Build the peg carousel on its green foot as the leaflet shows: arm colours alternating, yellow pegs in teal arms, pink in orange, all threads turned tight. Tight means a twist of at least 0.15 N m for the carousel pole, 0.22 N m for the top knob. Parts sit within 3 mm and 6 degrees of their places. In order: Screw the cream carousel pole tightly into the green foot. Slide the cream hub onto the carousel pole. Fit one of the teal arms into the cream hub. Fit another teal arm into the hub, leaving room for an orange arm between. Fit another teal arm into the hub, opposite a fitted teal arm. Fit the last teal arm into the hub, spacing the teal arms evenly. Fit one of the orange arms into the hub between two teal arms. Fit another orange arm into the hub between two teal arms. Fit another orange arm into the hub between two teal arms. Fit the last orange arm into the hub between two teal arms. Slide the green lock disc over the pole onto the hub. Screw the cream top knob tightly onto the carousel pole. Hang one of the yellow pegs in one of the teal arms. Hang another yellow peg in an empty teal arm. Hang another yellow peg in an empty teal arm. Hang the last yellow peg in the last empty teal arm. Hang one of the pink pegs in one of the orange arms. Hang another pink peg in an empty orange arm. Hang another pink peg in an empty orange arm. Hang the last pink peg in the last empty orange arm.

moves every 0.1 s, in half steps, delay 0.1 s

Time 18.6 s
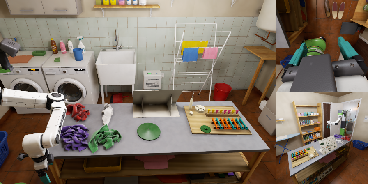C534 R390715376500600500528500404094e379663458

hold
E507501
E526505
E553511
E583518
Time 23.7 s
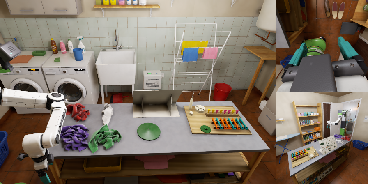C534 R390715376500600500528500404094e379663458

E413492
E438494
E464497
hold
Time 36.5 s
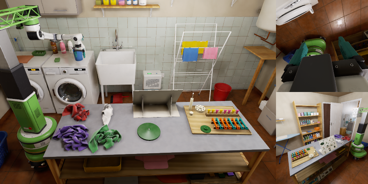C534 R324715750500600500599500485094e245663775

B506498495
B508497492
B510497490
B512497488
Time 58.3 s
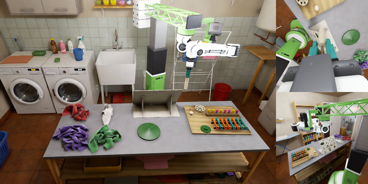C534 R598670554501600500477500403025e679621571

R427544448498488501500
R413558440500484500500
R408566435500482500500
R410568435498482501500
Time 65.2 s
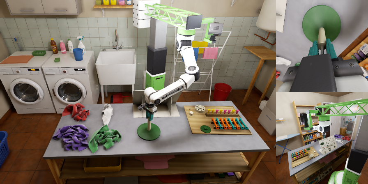C534 R524735502500600500565500424028e598648527

hold
R500500500500500500500
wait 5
R501498502
hold
R503500501
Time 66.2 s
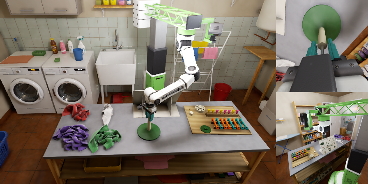C534 R524735502500600500562500421034e598648527

hold
hold
R500498500500452500500e497496499
R500498500500406500500
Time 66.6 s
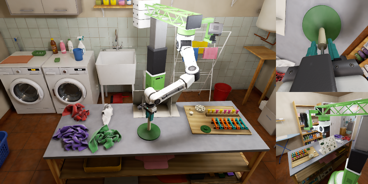C534 R525735502500600500562500421034e598648527

R500500500500388500500e498504501
R502500499500386500500
R500500500500386500500e503502501
R500500500500386500500
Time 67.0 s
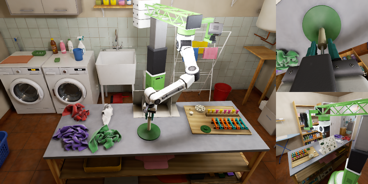C534 R525735502500600500599500486034e598649527

R500498500500386500500e500500500
R503498501500386500500
R501498502500386500500
R501500502500384500500e500504500
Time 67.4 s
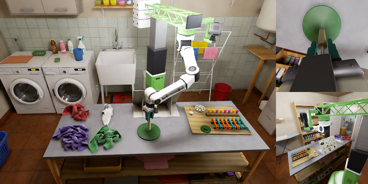C534 R525735502500600500576500566034e599649527

R500500500500384500500
R498500501500386500500e498502501
R498500501500386500500
R500498500500386500500
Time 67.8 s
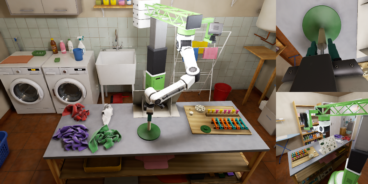C534 R525735502500600500500500600034e599651528

R501500502500386500500e503506501
R501500502500386500500
R498498501500386500500e496502499
R500498500500386500500
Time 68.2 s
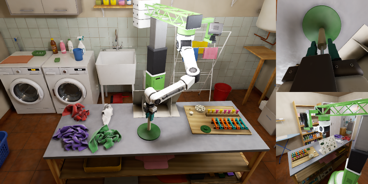C534 R525735502500600500432500573034e600652528

R500498500500386500500
R500500500500386500500e501508502
R500500500500386500500
R500500500500386500500e501506502
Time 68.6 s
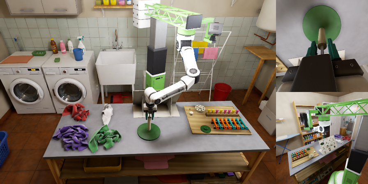C534 R525735502500600500401500486034e600654528

R500500500500386500500
R500498500500392500486e501506502
R501500502500424500500
R500500500500462500500
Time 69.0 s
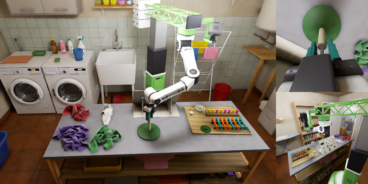C534 R525735502500600500444500417034e600655529

R500500500500486500500
hold
hold
R500500500500500500493
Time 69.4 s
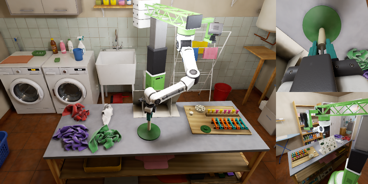C534 R525735502500600500459500409025e600656529

R500500500500500500504
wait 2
R500500500500548500500
R500500500500594500500e497492497
R500500500500610500500
R500500500500612500500e499486496
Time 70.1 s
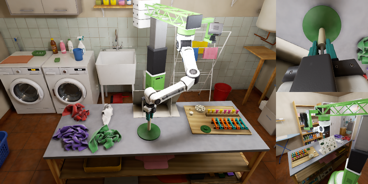C534 R525735502500600500424500435025e600655529

R500500500500612500500
R500500500500612500500
R500500500500612500500e499492498
R500500500500612500500
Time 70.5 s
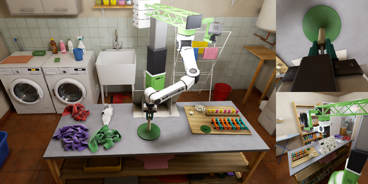C534 R525735502500600500401500513025e600654528

R500500500500612500500e499490498
R500500500500612500500
R500500500500612500500e495492497
R500500500500612500500
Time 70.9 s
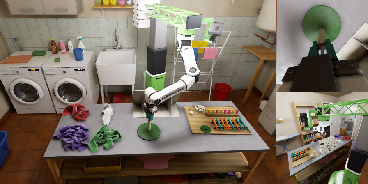C534 R525735502500600500443500582025e599652528

R498500501500612500500e497492499
R500500500500614500500
R500500500500614500500
R500500500500612500500e502494499
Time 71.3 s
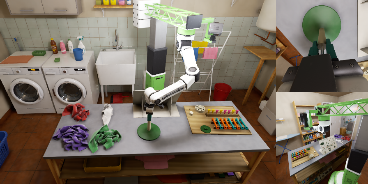C534 R525735502500600500524500597025e599650528

R500500500500612500500
R498500501500612500500e497492499
R500500500500612500500
R500500500500612500500e497494499
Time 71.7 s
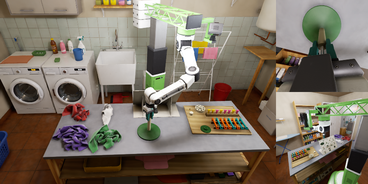C534 R525735502500600500588500548025e599649527

R500500500500612500500
R500500500500612500500e497494499
R500500500500612500500
R500500500500608500510
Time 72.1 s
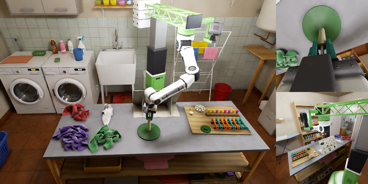C534 R525735502500600500597500477025e598648527

R500500500500586500509e497496499
R500500500500558500500
R500500500500530500500
hold
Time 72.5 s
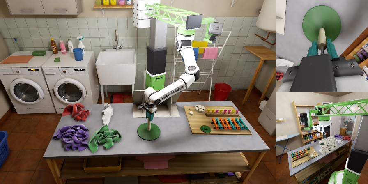C534 R525735502500600500562500422034e598648527

hold
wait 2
R501498502500452500500
R501498502500404500500e500504500
R500500500500386500500
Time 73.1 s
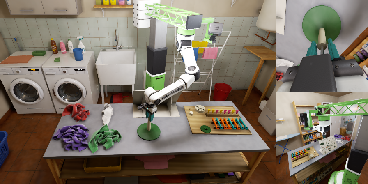C534 R525735502500600500571500430034e598648527

R500500500500386500500e500500500
R500500500500386500500
R500498500500386500500e500500500
R501500502500384500500
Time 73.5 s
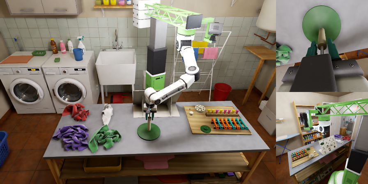C534 R525735502500600500600500507034e598649527

R500498500500384500500
R500500500500386500500e500504500
R500500500499386498500
R498498501499386498500e498502501
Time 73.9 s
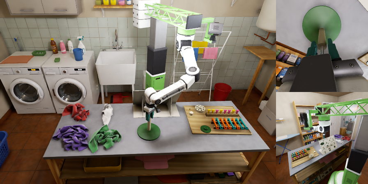C534 R525735502500600500560500580034e599650528

R498498501500384500500
R500500500500384500500e505504503
R501500502500386500500
R500500500500386500500e503502501
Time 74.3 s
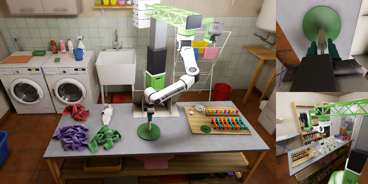C534 R525735502500600500478500598034e599651528

R500500500500386500500
R500498500500384500500e503504501
R501500502500384500500
R500498500500386500500e501506502
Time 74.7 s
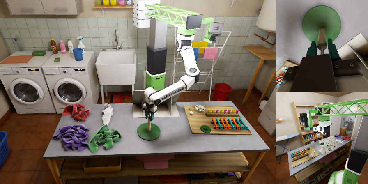C534 R525735502500600500418500557034e599652528

R500500500500386500500
R500500500500386500500e501508502
R501500502500386500500
R500498500500384500500e503506501
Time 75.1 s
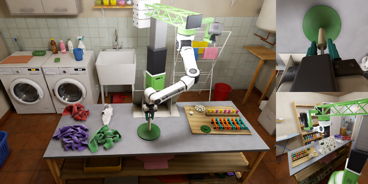C534 R525735502500600500406500465034e600654529

R500500500500390500486
R500500500500426500500
R500500500500462500500
hold
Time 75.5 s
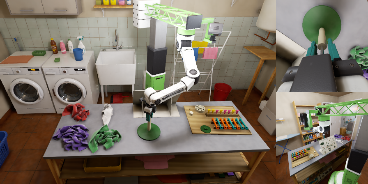C534 R525735502500600500451500413034e600656529

hold
hold
R500498500500500500493
R500498500500500500504
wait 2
R500498500500546500500e499490498
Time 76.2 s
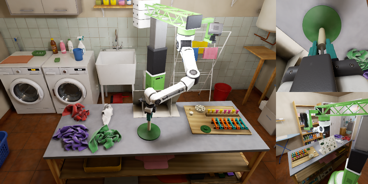C534 R525735502500600500460500408025e600656529

R500498500500592500500
R500500500500610500500e497488497
R500500500500612500500
R500500500498614501500e499490496
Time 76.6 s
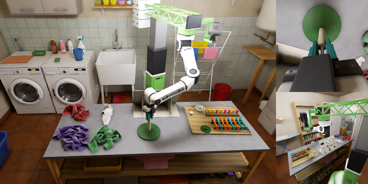C534 R525735502500600500419500442025e600655529

R500500500498614501500
R500500500500612500500e497490497
R500500500500612500500
R500500500500612500500
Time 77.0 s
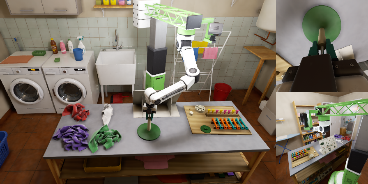C534 R525735502500600500405500532025e599653528

R500500500500612500500e497492499
R500500500500612500500
R500500500500612500500
R500500500500612500500e499492498
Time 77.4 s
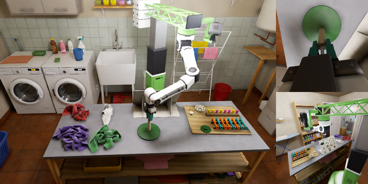C534 R525735502500600500460500592025e599651528

R500500500500612500500
R500500500500612500500e499490498
R500500500500614500500
R500500500500614500500
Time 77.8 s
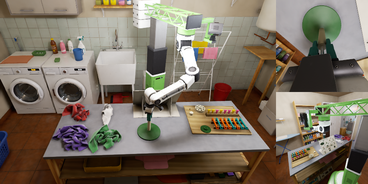C534 R525735502500600500532500595025e599650528

R500500500500612500500e497494499
R500500500500612500500
R500500500500612500500
R500500500500612500500e497496499
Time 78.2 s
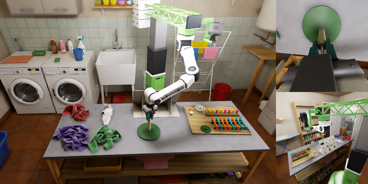C534 R525735502500600500596500529025e598649527

R500500500500612500500
R500500500500612500500e497496499
R500500500500608500510
R500500500500586500509e497494499
